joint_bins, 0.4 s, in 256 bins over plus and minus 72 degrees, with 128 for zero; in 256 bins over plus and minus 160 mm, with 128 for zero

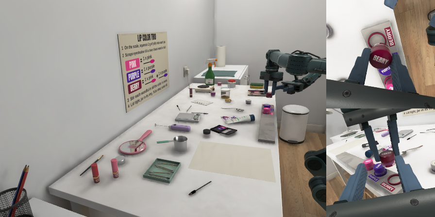R joints 39 72 -75 134 -79 -18 -43, 397 -103 108, 62 78 0, 78 -62 -2, 46. L joints 96 5 -91 80 -85 91 -45, 455 -47 97, 0 1 -100, -86 51 0, 33. Torso joints 255. Base. Camera 467 1334 458, 41 -85 -32, -91 -42 -5

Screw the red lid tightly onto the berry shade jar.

130 123 127 126 135 128 121 106 133 128 126 128 134 127 212 3 130 128 128 128
